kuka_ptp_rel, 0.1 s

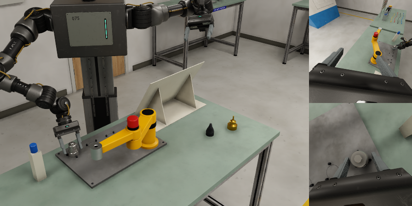R joints 65 27 -109 106 -33 -51 -60, 494 -102 923, 49 23 -84, 42 -91 0, 65. L joints 92 124 -62 136 -48 24 -94, 329 491 1377, 79 -34 -50, -50 -84 -21, 99. Torso joints 925. Base. Camera 1728 135 1824, -87 10 -48, 12 99 0

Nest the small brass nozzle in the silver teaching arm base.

R: PTP_REL {A1 1.47, A2 0.35, A3 1.29, A4 2.44, A5 -4.58, A6 -0.24, A7 3.92}
L: PTP_REL {A1 -0.71, A2 -0.69, A3 -1.92, A4 -1.03, A5 0.00, A6 -2.92, A7 0.89}
L: GRIP(81.0)
